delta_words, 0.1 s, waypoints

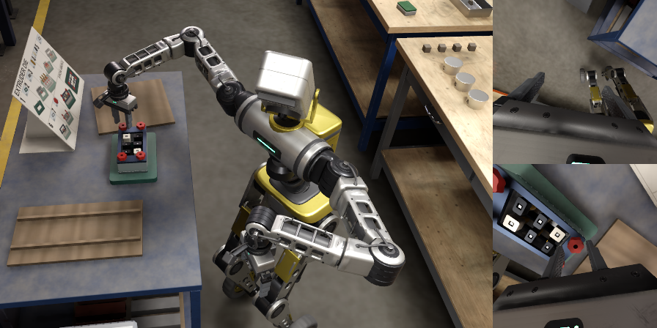R -367 1207 1391, 0 100 0, -88 0 47, 42. L 87 1139 739, 0 100 -1, -38 1 93, 110. Base. Camera 1320, 4 71 71, 100 -6 0

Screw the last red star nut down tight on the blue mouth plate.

R right 58 up 43 near 37 ccw 12 L right 1 cw 1 B500500500
